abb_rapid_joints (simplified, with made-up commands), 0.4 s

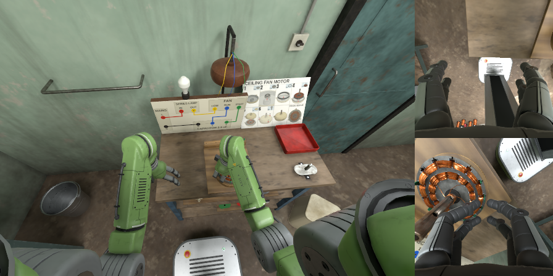R joints -12 -28 56 80 135 132 4, 420 -112 106, 5 6 -100, -78 63 0, 10, tips 18 -13 146, 18 13 146, -18 13 147, -18 -13 147. L joints -7 -46 84 77 117 151 -145, 381 159 187, 0 0 -100, 0 -100 0, 126, tips 18 74 147, 18 -74 147, -18 -74 147, -18 74 147. Torso joints 790. Base. Camera 106 -8 829, 59 -6 -80, -11 -99 0
T_ROB_R: MoveAbsJ [-12.1,-28.1,56.2,80.0,134.9,131.5,3.7], v10, fine, tool0;
T_ROB_R: g_MoveTo 10.3;
T_ROB_R: Set_thumb [18.1,-13.0,146.1];
T_ROB_R: Set_index [18.4,13.3,146.5];
T_ROB_R: Set_middle [-18.4,13.3,146.6];
T_ROB_R: Set_ring [-18.4,-13.5,146.6];
T_ROB_L: MoveAbsJ [-7.3,-46.4,83.7,76.6,117.3,151.0,-145.4], v10, fine, tool0;
T_ROB_L: g_MoveTo 126.1;
T_ROB_L: Set_thumb [18.4,74.0,146.6];
T_ROB_L: Set_index [18.4,-74.1,146.5];
T_ROB_L: Set_middle [-18.4,-74.1,146.5];
T_ROB_L: Set_ring [-18.4,74.1,146.5];
Set_torso [790.4];
Set_base [0.0,0.0,0.0];

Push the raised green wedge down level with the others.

T_ROB_R: MoveAbsJ [-12.1,-28.0,56.2,79.9,134.9,131.5,3.7], v10, fine, tool0;
T_ROB_R: g_MoveTo 1.9;
T_ROB_R: Set_thumb [18.1,-9.1,146.1];
T_ROB_R: Set_index [18.4,8.4,146.5];
T_ROB_R: Set_middle [-18.4,8.4,146.6];
T_ROB_R: Set_ring [-18.4,-8.6,146.6];
Set_base [0.0,0.1,0.0];
